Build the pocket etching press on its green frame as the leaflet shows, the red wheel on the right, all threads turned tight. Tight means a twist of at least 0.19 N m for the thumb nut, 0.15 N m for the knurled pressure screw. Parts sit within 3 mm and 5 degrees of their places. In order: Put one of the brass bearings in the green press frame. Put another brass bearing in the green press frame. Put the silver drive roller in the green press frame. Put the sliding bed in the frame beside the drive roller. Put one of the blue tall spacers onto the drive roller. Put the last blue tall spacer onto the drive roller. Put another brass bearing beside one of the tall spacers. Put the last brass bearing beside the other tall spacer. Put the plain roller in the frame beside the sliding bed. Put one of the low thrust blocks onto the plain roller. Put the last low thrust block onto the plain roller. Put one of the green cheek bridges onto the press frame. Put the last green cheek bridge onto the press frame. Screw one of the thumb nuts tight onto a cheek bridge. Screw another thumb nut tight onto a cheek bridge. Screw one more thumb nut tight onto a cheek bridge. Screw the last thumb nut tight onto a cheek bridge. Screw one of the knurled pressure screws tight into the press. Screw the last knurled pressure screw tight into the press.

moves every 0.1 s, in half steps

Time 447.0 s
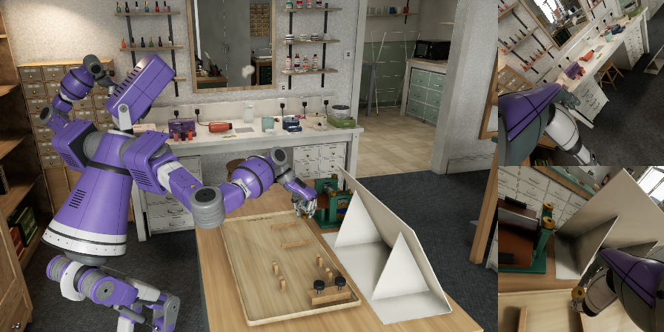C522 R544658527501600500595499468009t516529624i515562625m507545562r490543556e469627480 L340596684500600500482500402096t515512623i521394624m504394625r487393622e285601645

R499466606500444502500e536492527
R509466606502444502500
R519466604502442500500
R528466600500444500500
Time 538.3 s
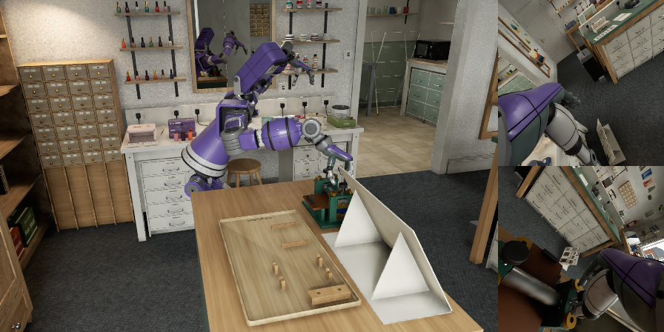C522 R580643554501594466600500503020t515523624i515571625m507544574r490540566e485612583 L577596797500600500404500473096t515512623i521394624m504394625r487393622e517601830

hold
hold
hold
hold
R500498500
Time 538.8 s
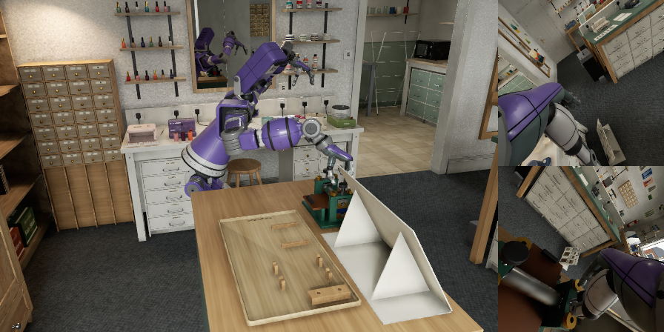C522 R580643554501594466600500503020t515522624i515571625m507544574r490540566e485612583 L577596797500600500404500473096t515512623i521394624m504394625r487393622e517601830

hold
hold
hold
R476502503
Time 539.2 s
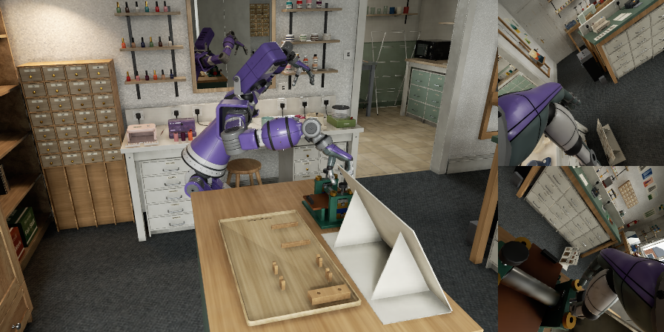C522 R580643554501594466600500504020t515523624i515571625m507544574r490540566e485612583 L577596797500600500404500473096t515512623i521394624m504394625r487393622e517601830

R458502502
R478500482
R508500458
R510502437
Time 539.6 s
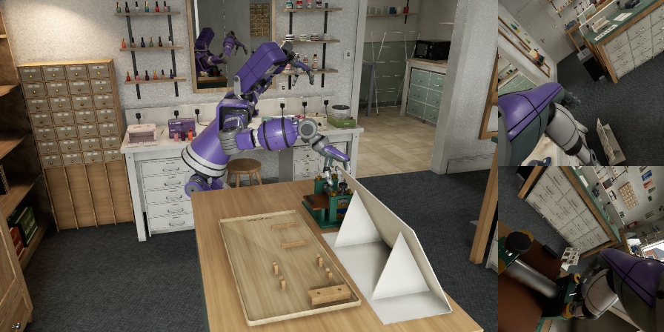C522 R578642550502594466600500505023t515522624i516577626m507544574r490540566e482612583 L577596798500600500404500473096t515512623i521394624m504394625r487393622e517601830

R499502435i498495499
R528502458i499491499
R566500495
R548500527i500499500
